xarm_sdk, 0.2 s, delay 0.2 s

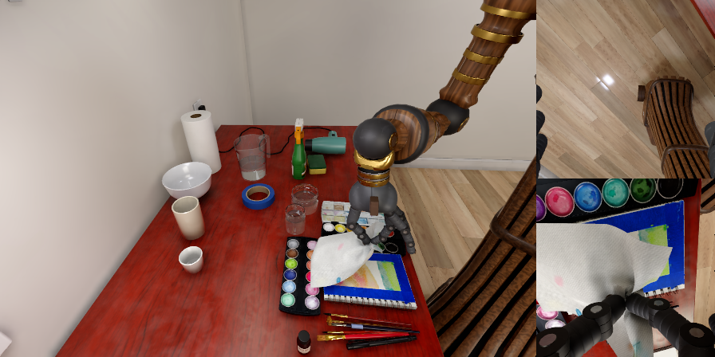R 411 -246 874, 3 18 -98, -63 76 12, 0, tips 0 -9 145, 23 77 145, 0 8 147, -23 77 145. L 435 369 1264, 0 0 -100, 0 -100 0, 126, tips 0 76 145, 23 -74 147, 0 -74 147, -23 -74 147. Camera 806 -41 1338, -45 -68 -58, -81 58 -6
right.set_servo_cartesian([410.7, -246.1, 874.3, 173.2, 8.0, -141.2])
right.set_gripper_position(0)
right.move_thumb(0.0, -9.2, 145.0)
right.move_index(23.0, 77.5, 144.7)
right.move_middle(0.0, 7.8, 146.8)
right.move_ring(-23.0, 77.5, 144.7)
left.set_servo_cartesian([434.9, 369.5, 1264.5, 180.0, 0.0, 0.0])
left.set_gripper_position(850)
left.move_thumb(0.0, 75.8, 144.9)
left.move_index(23.0, -74.1, 146.5)
left.move_middle(0.0, -74.1, 146.5)
left.move_ring(-23.0, -74.1, 146.5)

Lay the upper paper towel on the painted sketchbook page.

right.set_servo_cartesian([390.2, -219.3, 837.6, 169.4, 8.1, -141.0])
right.move_thumb(0.0, 1.6, 140.1)
right.move_index(23.0, 78.4, 144.5)
right.move_middle(0.0, -7.4, 139.8)
right.move_ring(-23.0, 78.4, 144.5)
left.set_servo_cartesian([435.0, 369.8, 1264.3, 179.9, 0.0, 0.0])
